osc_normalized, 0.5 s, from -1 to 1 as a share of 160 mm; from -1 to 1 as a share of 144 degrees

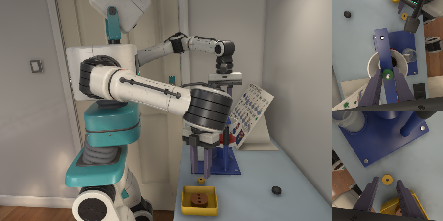R 350 -129 47, 0 0 -100, 64 -77 0, 44. L 485 17 225, 0 0 -100, -98 21 0, 28. Base. Camera 186 -839 495, 6 96 -27, 99 -8 -6

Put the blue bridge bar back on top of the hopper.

[0.000, 0.000, 0.000, 0.000, 0.000, 0.000, 0.31, 0.006, -0.001, -0.104, 0.000, 0.000, 0.000, 0.27, 0.000, 0.000, 0.000]
